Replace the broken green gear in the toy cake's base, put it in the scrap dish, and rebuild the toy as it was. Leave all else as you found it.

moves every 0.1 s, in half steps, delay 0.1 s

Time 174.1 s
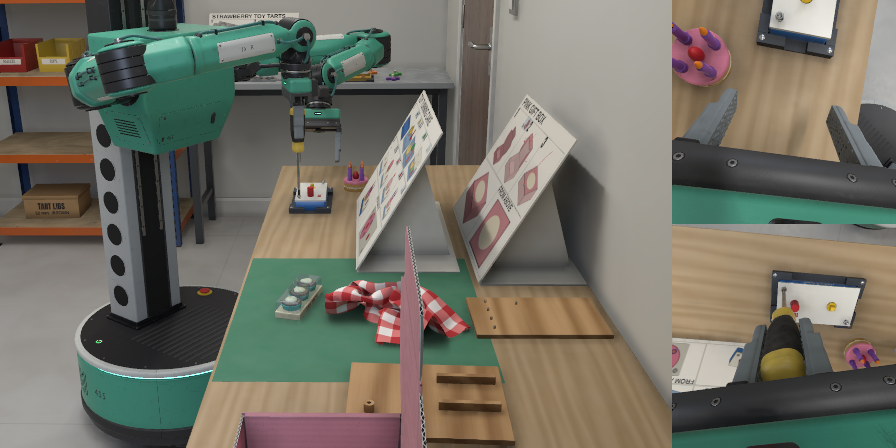C520 R474603683500600499477501597029e394558638 L484630735499587450400500502086e522575847

hold
R498506499502506501500
R498506499501542498500e501494503
R497506501501582498500
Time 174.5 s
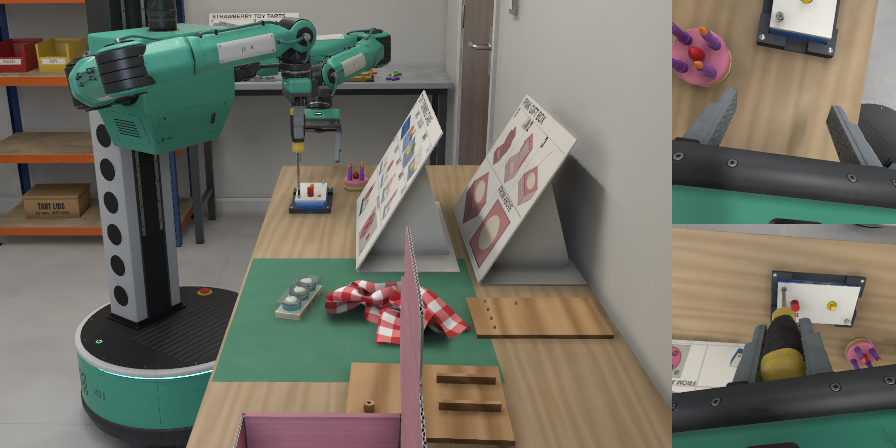C520 R474603683500600500483500598029e394558638 L484631735499587450400500502086e522575847

R499506502500602500500e497490501
R500506500500606500500
R500506500500606500500e501486504
R500506500498608499500
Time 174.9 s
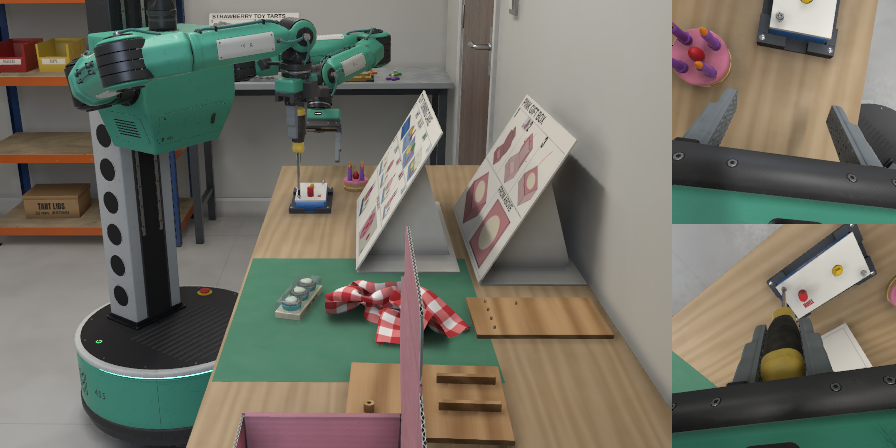C520 R474603683500600500553500585029e393555638 L484630735499587450400500502086e522575847

R500506500498606499500
R500506500498606499500e499486504
R499506497498606499500
R499506497498606499500e499484504
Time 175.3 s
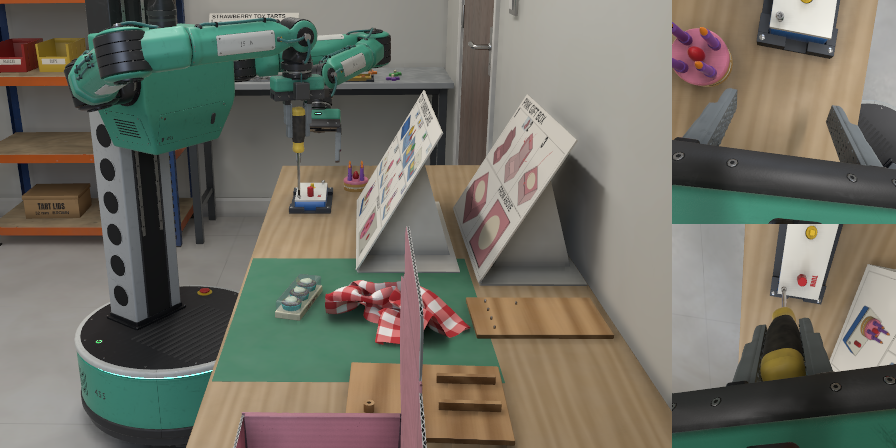C520 R474603683500600500599500513029e393550640 L484630735499587450400500502086e522575847

R499506497498608499500
R499506497498606499500e498482506
R499506497498608499500
R499506497498608499500e499480508
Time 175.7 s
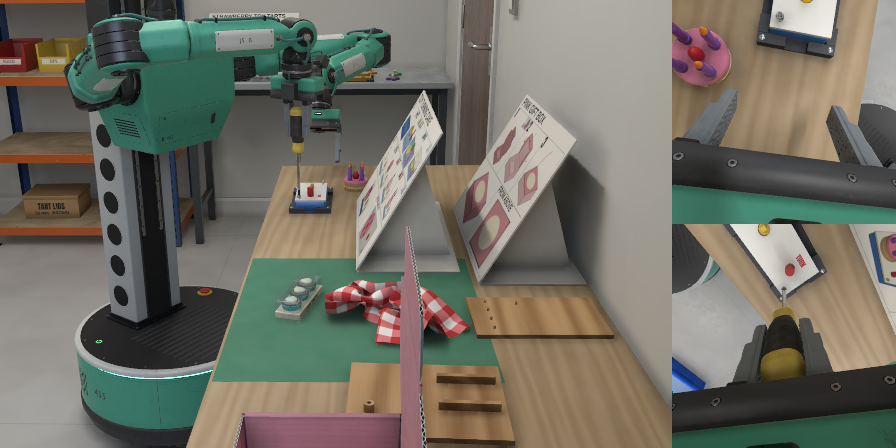C520 R474603683500600501585500447029e392547640 L484631735499587450400500502086e522575847

R499506497498606499500
R497506497498606499500e499480508
R497506497498606499500
R497506497498608499500e499480508
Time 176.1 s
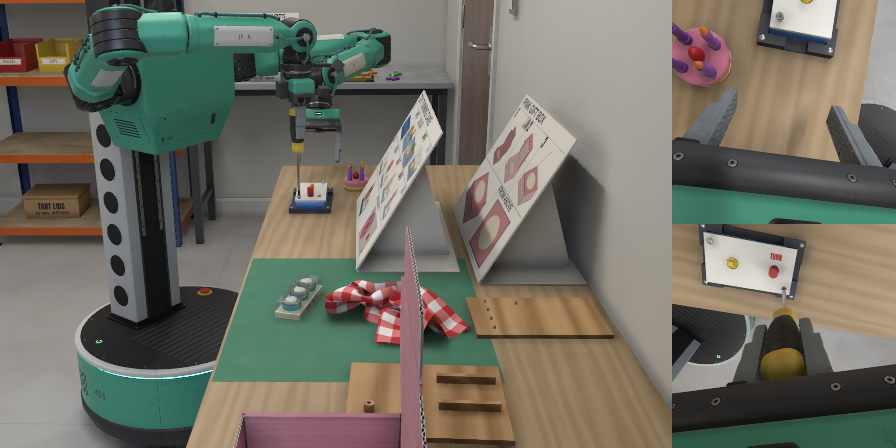C520 R474603682500600501522501403029e391542642 L484630735499587450400500502086e522575847

R497506497498608499500
R496506499498608499500e500476513
R496506499498606499500
R496506499497606501500e501474515
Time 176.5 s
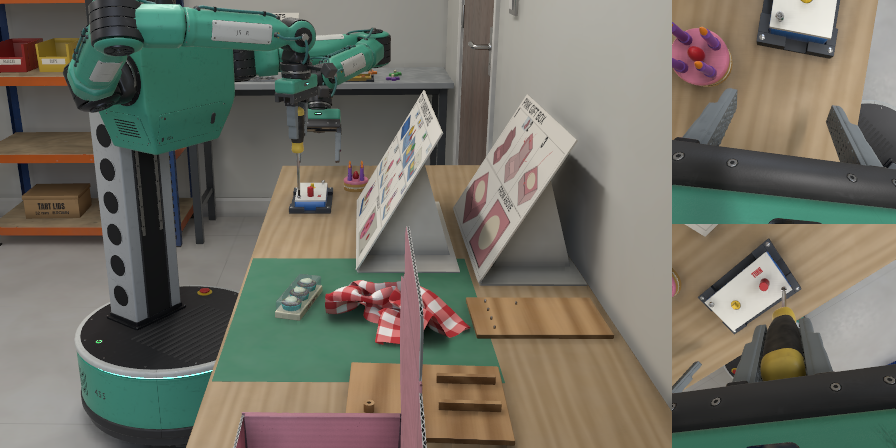C520 R474603682501600500447501415029e390537644 L484631735499587450400500502086e522575847

R496506499500608500500
R496506499498600499500e501474515
R496496499498560499500
R496488499499510502500
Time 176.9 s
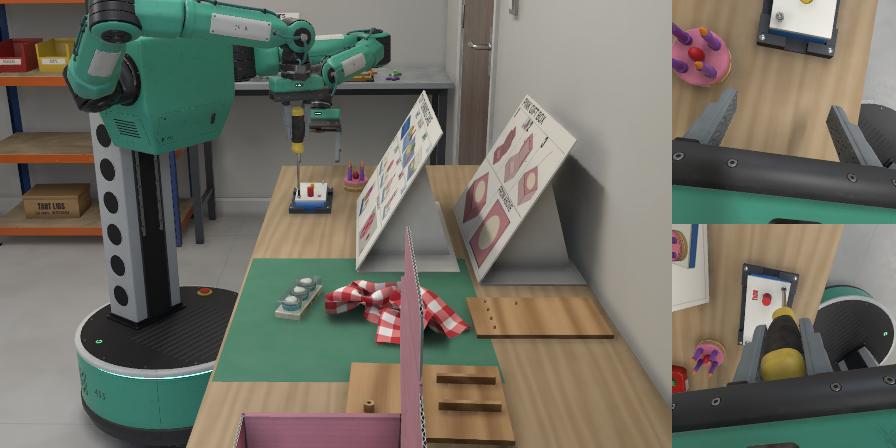C520 R474603682501600500404501472029e389532647 L484630735499587450400500502086e522575847

R498488499499456502500
R497492501500416500500e506522489
R498496499500400500500e504526487
R500496500502396501500
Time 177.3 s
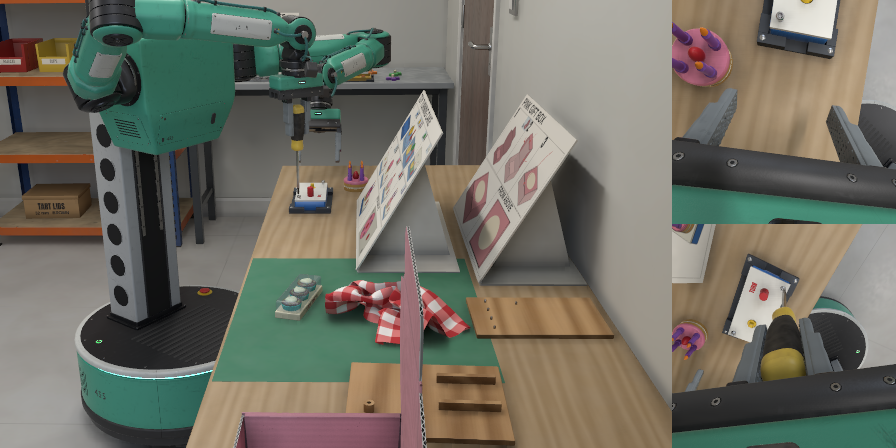C520 R474601682500600500428500430029e389534645 L484630735499587450400500502086e522575847

R499500502502396501500e508530488
R499500502500396500500
R499496502500396500500e507524492
R499498502500394500500
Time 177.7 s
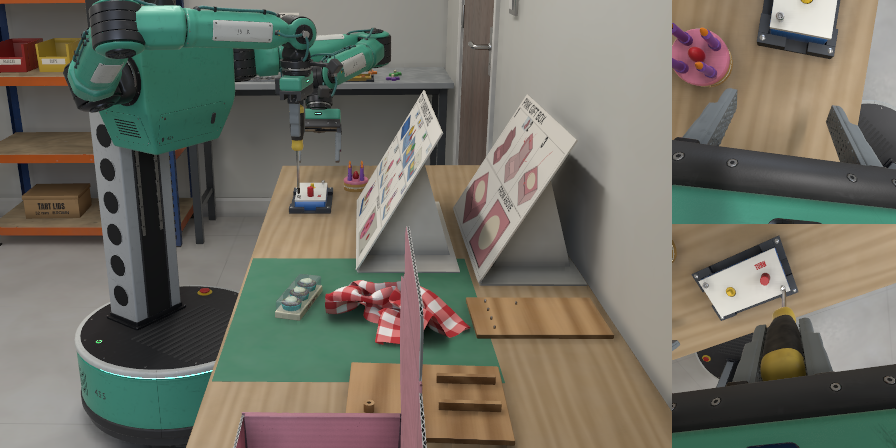C520 R474601682500600500488500401029e390539643 L484630735499587450400500502086e522575847

R499498502500396500500e508522494
R497500501500396500500
R497498501500396500500e506522494
R497498501502396501500
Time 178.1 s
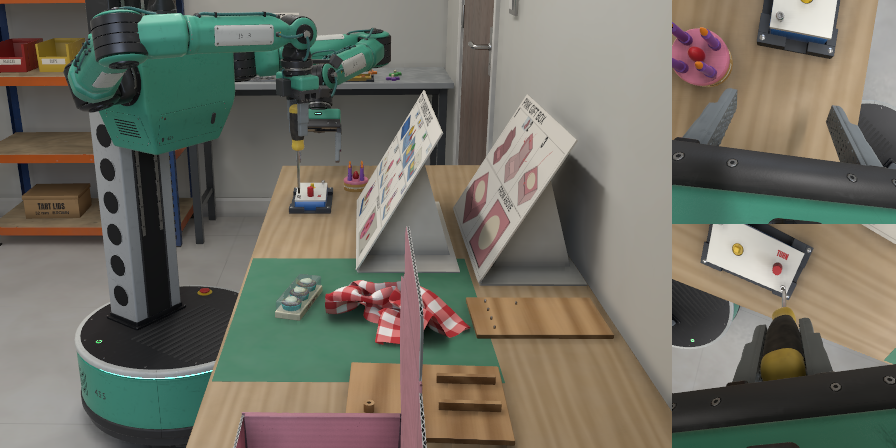C520 R474601682500600500562500421029e391544641 L484630735499587450400500502086e522575847

R497498503502396501500e508522496
R497498501500394500500
R497496501500396500500e506520496
R497498501500396500500
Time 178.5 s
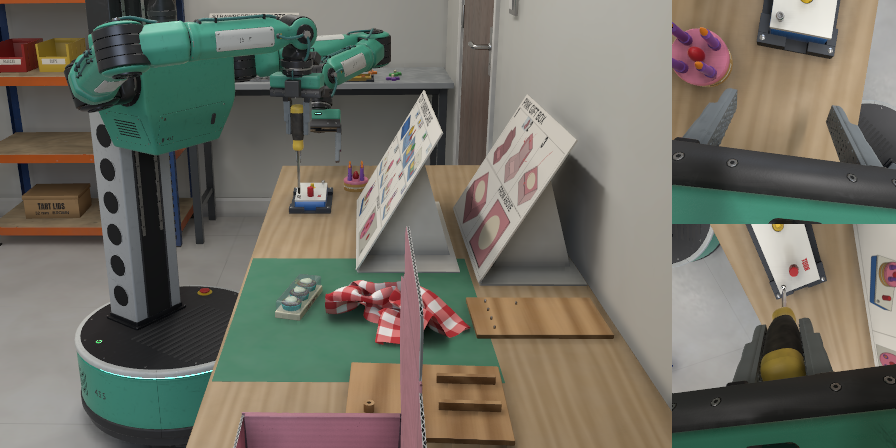C520 R474601682500600500599500487029e392548640 L484630735499587450400500502086e522575847

R497500501500396500500e506520496
R497500501500394500500
R495498503500396500500e505516497
R496498501500394500500
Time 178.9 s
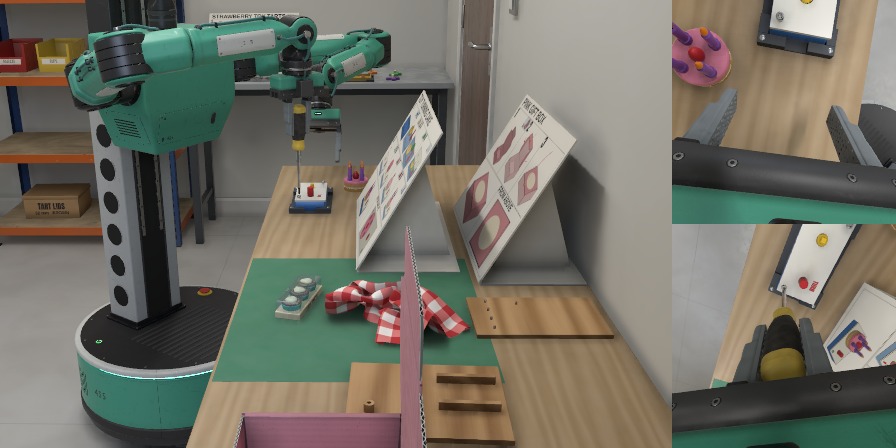C520 R474602683500600500580500561029e393552639 L484630735499587450400500502086e522575847

R496498501500394500500e505518497
R496498501502396501500
R497496501502396501500e504512499
R498498499500404500500
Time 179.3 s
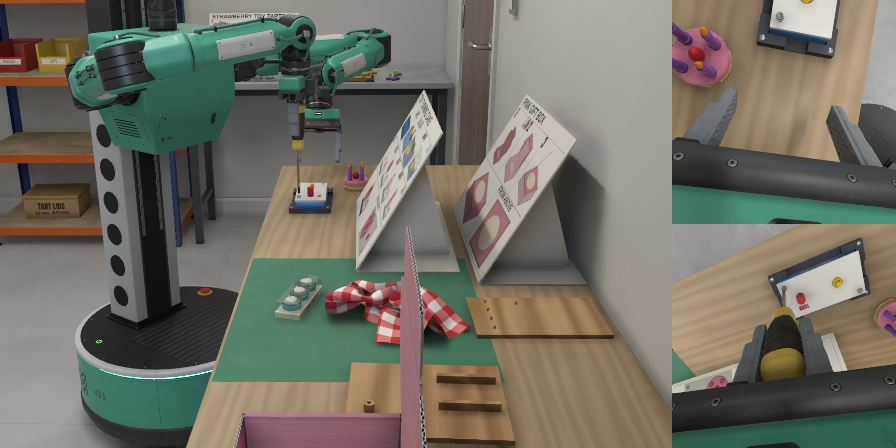C520 R474601683500600500514500599029e393556638 L484631735499587450400500502086e522575847

R498498499500438500500
hold
hold
hold
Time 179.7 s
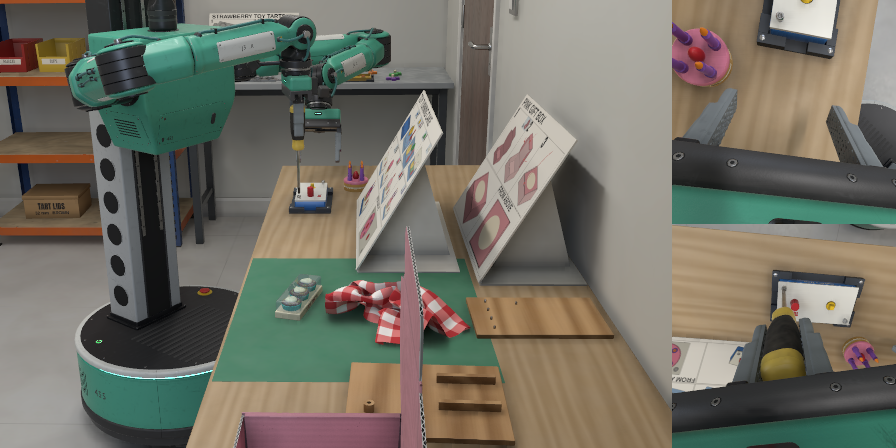C520 R474601682500600500477500597029e394558638 L484630735499587450400500502086e522575847

hold
R497508501
R497516501
R497514501
R498506499500498500500
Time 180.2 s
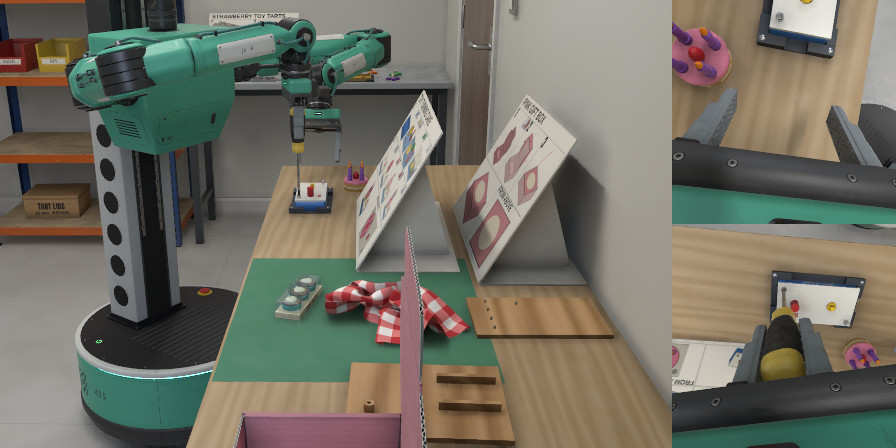C520 R474603683500600500477500597029e394559638 L484630735499587450400500502086e522575847

hold
R498506499500500500500
R498506499500508500500
R497506501500544500500e501492503
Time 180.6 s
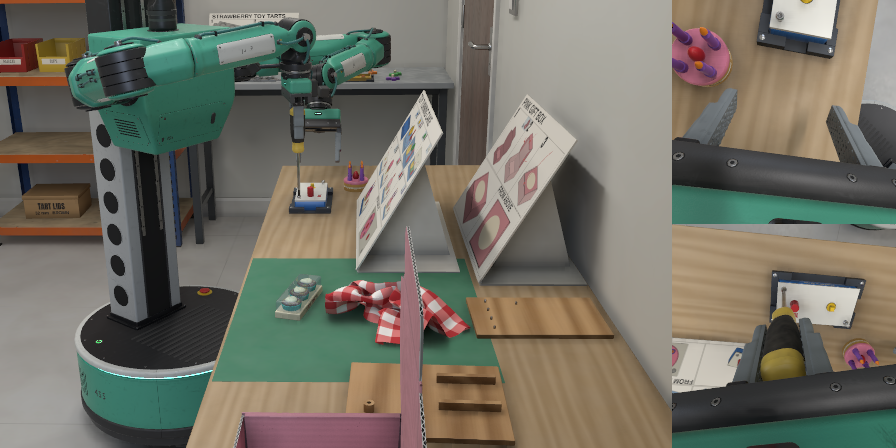C520 R474603683500600500477500597029e394559638 L484631735499587450400500502086e522575847

R499506502500584500500
R499506502498602499500
R499506502498606499500e499492502
R500506500500608500500
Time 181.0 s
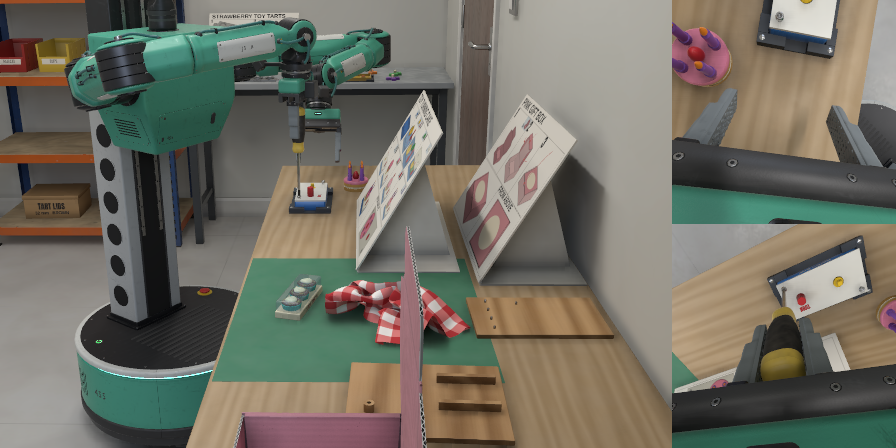C520 R474603683500600500535500594029e394557638 L484631735499587450400500502086e522575847

R500506500501608498500e499486504
R500506500499606497500
R500506500498606499500e499484504
R501506498498606499500
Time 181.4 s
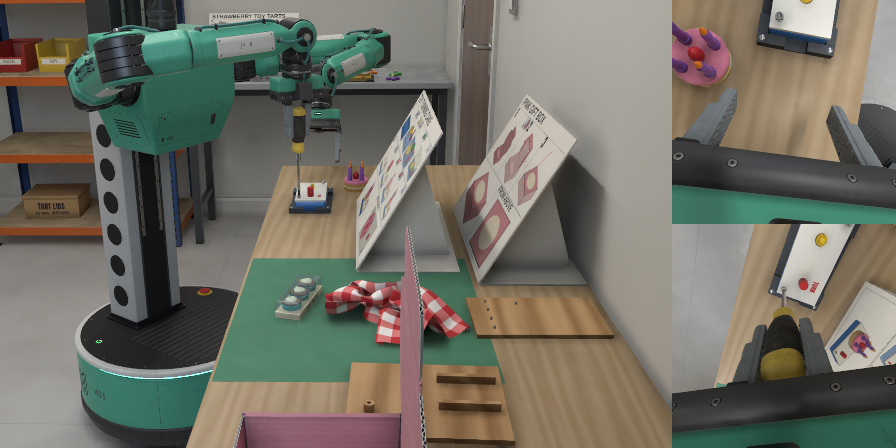C520 R474603683500600500591500541029e393553639 L484630735499587450400500502086e522575847

R499506497498608499500
R499504497499608497500e497484503
R499504497498606499500
R499504497498606499500e498482506
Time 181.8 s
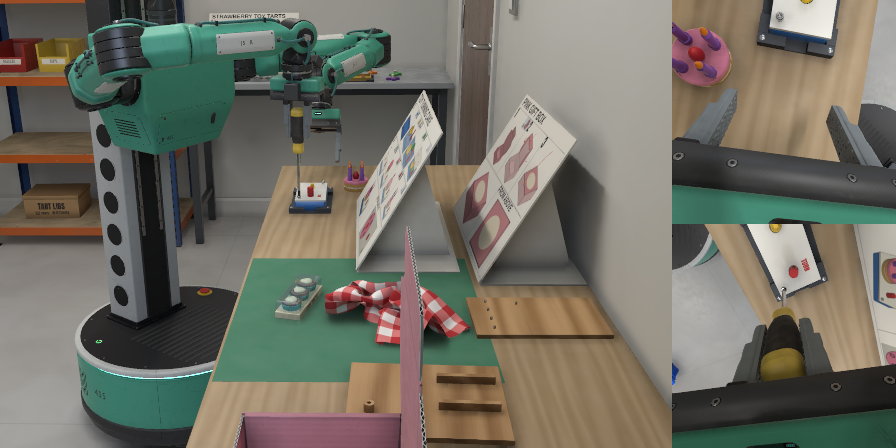C520 R474603683500600501593500464029e392550640 L484630735499587450400500502086e522575847

R499504497498608499500
R497504497498608499500e498482506
R497504497498606499500
R497506497498606499500e497478508
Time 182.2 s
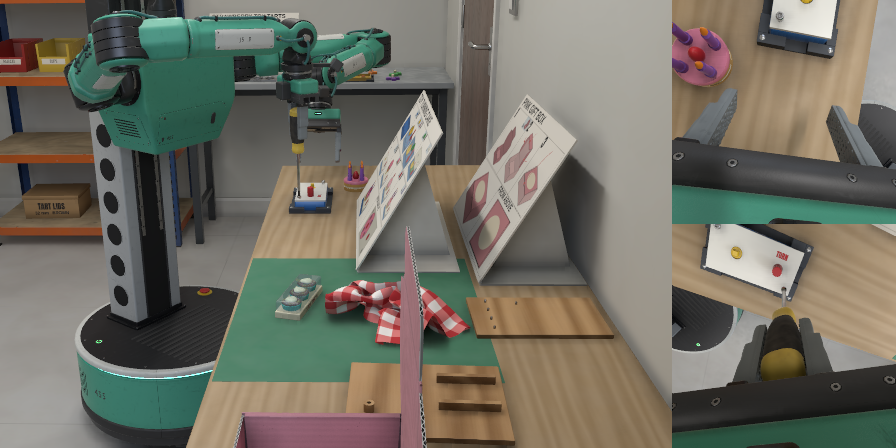C520 R475603682500600501540500409029e392545641 L484630735499587450400500502086e522575847

R497506497498606499500
R496506499498608499500e499478510
R496506499498606499500
R496506499500606500500e501478511
